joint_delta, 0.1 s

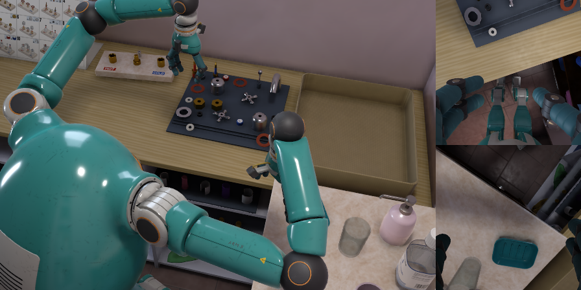R joints 10 94 44 127 -66 112 166, 304 -384 254, 0 1 -100, 50 87 1, 126, tips 0 -75 146, 12 74 147, -12 74 147. L joints 125 44 -63 86 -72 108 -16, 475 32 324, 0 0 -100, 0 -100 0, 54, tips 0 36 146, 12 -35 147, -12 -35 147. Torso joints 420. Base. Camera -356 -686 1187, 55 40 -73, 60 -80 1

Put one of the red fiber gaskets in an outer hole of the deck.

R499505493496498495496500t500500500i500500500m500500500 L499498499494498499496501t500500500i500500500m500500500 B504499492
